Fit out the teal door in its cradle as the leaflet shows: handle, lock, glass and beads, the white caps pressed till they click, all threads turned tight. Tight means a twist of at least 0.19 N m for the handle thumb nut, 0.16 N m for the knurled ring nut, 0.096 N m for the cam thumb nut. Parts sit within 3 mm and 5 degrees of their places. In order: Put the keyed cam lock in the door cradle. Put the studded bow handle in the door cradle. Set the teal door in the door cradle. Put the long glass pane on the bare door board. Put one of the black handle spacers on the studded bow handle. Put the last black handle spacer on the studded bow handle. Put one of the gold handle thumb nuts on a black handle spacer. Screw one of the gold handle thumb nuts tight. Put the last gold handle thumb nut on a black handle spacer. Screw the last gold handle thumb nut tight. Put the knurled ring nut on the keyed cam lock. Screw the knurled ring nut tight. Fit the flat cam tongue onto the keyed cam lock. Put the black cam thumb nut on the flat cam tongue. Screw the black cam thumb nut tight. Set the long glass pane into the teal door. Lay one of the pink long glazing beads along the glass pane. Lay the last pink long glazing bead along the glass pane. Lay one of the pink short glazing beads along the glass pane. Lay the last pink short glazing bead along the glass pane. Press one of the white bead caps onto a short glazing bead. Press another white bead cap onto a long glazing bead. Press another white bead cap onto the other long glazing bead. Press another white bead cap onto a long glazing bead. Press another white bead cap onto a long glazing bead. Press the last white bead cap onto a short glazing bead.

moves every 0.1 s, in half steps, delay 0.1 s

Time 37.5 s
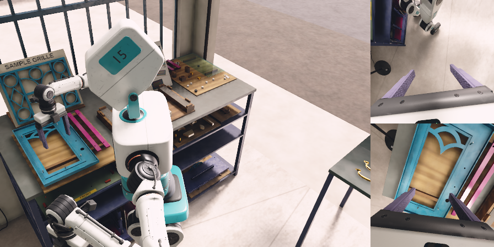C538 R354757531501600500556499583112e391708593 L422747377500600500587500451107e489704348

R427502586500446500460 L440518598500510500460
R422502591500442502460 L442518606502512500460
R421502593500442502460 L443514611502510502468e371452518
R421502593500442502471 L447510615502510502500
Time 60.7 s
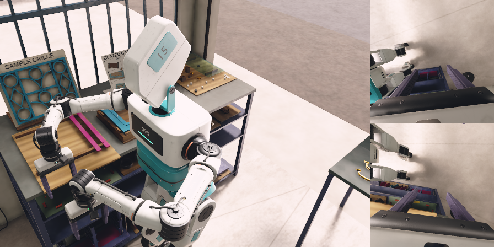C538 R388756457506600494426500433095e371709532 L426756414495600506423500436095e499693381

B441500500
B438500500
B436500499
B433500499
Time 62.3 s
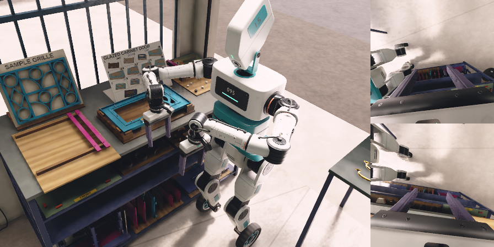C538 R479755536506600494425500434095e463709612 L516756493495600506423500437095e588693459

B433500499
B436500499
B439500499
B442500499
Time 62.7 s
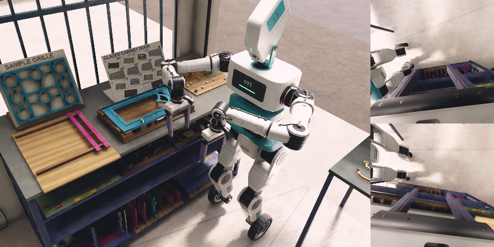C538 R501755556506600493425500434095e485709631 L538755512495600506423500437095e611693478

B445500500
B448500500
B452500499
B456501499
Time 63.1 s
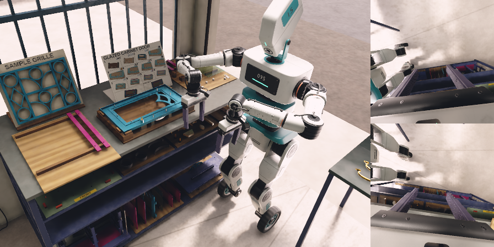C538 R520755571506600494425500434095e504709647 L557756528495600506422500437095e629693494

B461500500
B465500500
B470500499
B475500499
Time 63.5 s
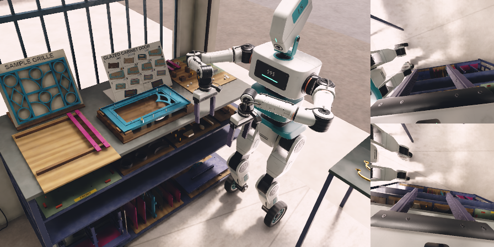C538 R533755583506600494425500434095e517709658 L570756540495600506422500437095e642693505

B480500500
B485500500
B490500500
B495500500
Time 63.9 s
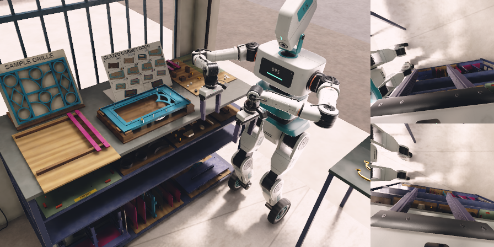C538 R540755589506600493425500434095e525709665 L577755546495600506422500437095e649693511

B498500498
B500500493
B500500486
B500500479
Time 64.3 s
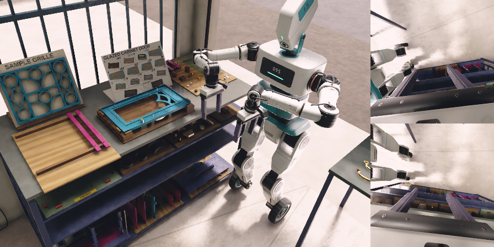C538 R541755591506600494424500435095e526709666 L577756547495600506422500438095e649693512

B500500473
R498500502 B500500466
L498500500 B500500460
L498500502 B499500454
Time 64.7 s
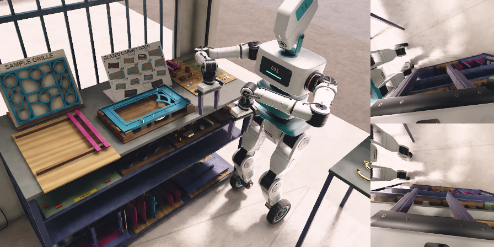C538 R537755600505600493419500441095e528709676 L570756553495600507417500444095e639693513

B499500448
B500500442
B501500438
B500500434
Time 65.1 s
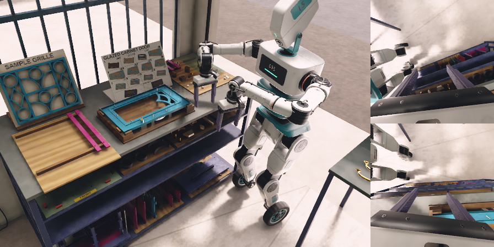C538 R533755618504600492411500454095e536709695 L558756567496600507409500458095e620693516

B500500430
L500498502 B500500426
R500500502 B500500422
B500500420
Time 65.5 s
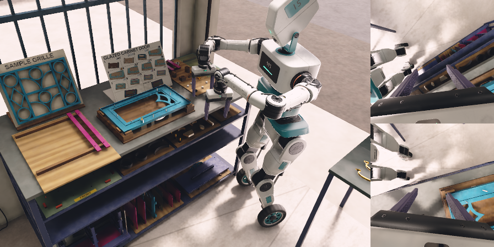C538 R531755643502600492403500474095e551709718 L545756588498600508402500478095e594693525

B500500418
L500500500 B500500417
B500500417
B500500417
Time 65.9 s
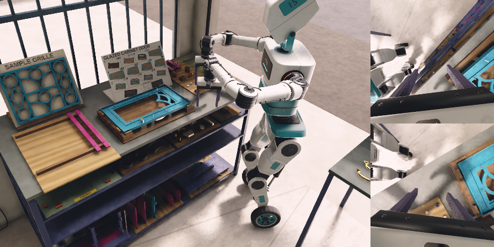C538 R536756673500600491400500499095e574709741 L536756616500600508400500503095e568693543

B500500416
B500500417
B500500419
B500500421
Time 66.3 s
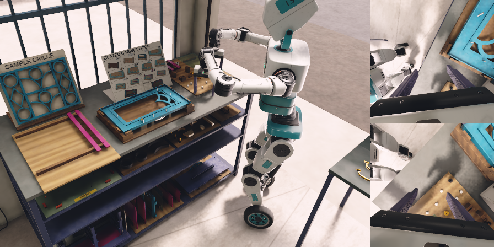C538 R549756701498600491403500524095e602709757 L534756646502600508404500528095e547693567

B500500424
B500500427
B500500431
B500500435
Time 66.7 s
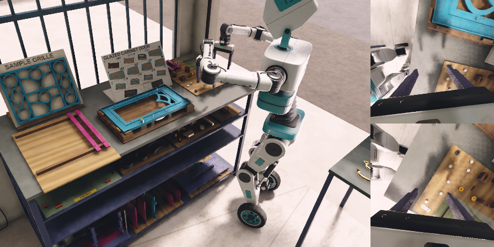C538 R566756723496600492411500546095e631709764 L539756673504600507413500550095e533693593

B500500439
B500500444
B500500450
L500500498 B500500456
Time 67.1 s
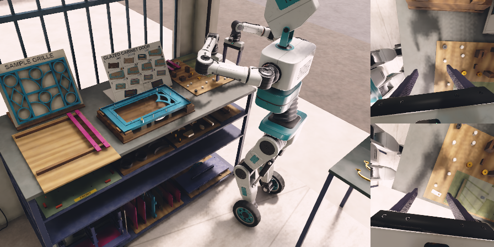C538 R584756737495600493422500562095e655709766 L548756693505600506424500565095e527693616

R498500498 B500500462
B500500468
B500500474
B500500481
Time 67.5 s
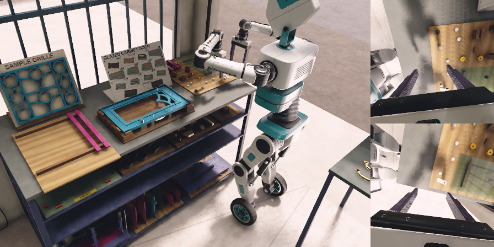C538 R596756744494600494429500571095e670709764 L555756705506600506432500574095e525693630

B500500488
R498500498 L498500498
hold
hold
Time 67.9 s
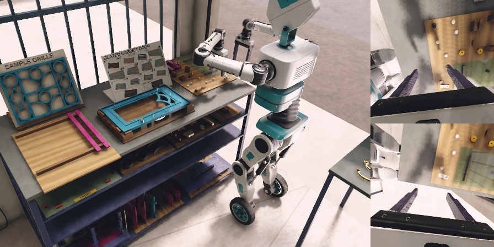C538 R600756746494600494432500574095e675709763 L558756708506600505435500576095e525693635

hold
hold
R481502518 L484502522
R459506539 L466506544
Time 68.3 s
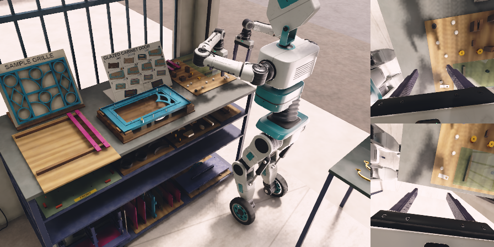C538 R599756746494600494432500574095e675709763 L557756709506600505435500576095e525693635

R438510557 L448510567500502500500
R426512570500502500500 L435512582
R421522575 L430522589
R421536575502502502500 L432536589e547512574
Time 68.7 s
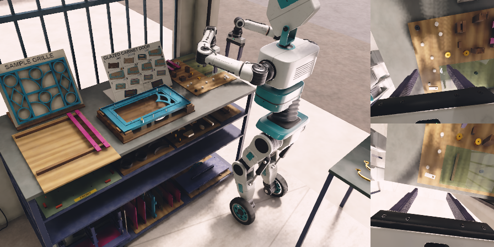C538 R586758759495600493433502574095e664708761 L545758724507600505436501577095e529695645

R433554564e433500471 L444554575502502502500
R449566549 L455562558
R467560531 L473560536
R483550516 L485550519
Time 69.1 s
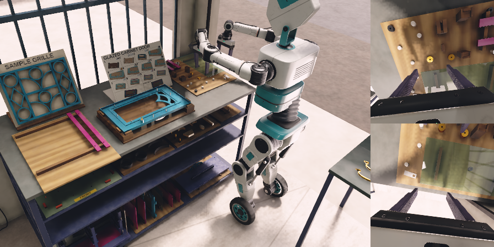C538 R573770771495600493433502575095e649708754 L534770738508600505437501577095e540700660

R493526507 L493526507
L496508503
hold
hold
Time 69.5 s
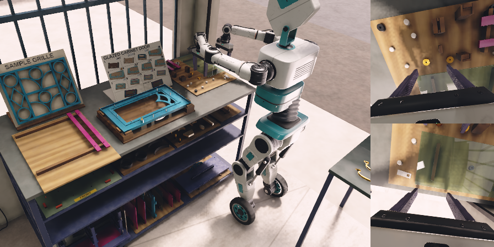C538 R571775773494600494433500575095e646711752 L533775740507600505437500577095e542704662

R500502500
L500500500
hold
hold
R502506500500502500500 L504506497
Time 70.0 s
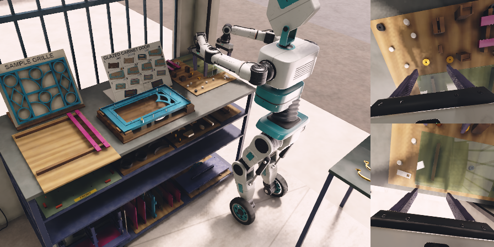C538 R571775773494600494433500575095e647711752 L533775740506600506437500577095e542704662

R505512497 L505514497
R505516497500502502500 L504518497
R502516500 L502516500
R498512500 L502512502
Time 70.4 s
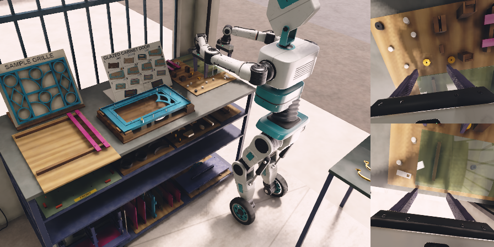C538 R572777772493600494434500575095e648713753 L533777739506600506437500577095e541705662

R495508497 L505510503
R495504495 L505506503
R493502495 L507502505
R493500493 L507498507
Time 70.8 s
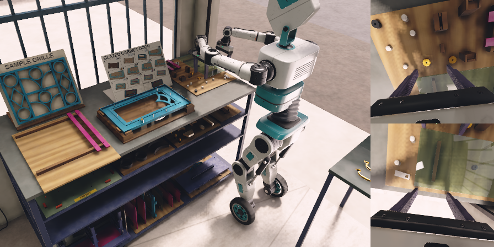C538 R571779772493600494434500576095e648714753 L534779740506600506437500577095e542706662

R493500493 L508500509
R491500494 L510500510
R485500489 L515500513
R483500485 L520500516
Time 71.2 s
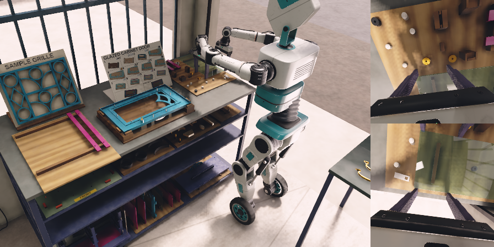C538 R570779771493600495435500576095e647714752 L535779740506600505436500577095e543706663

R478500480 L524500520
L526500519
R477500478 L526500519
hold
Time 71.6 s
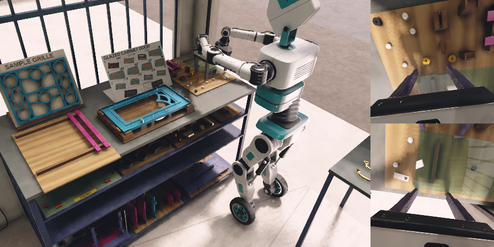C538 R570779771495600497436500576095e645713751 L535779741504600503436500576095e545706665

hold
hold
R475500475493496507500 L531500522506504491500
R472500473 L534500526
R470500471
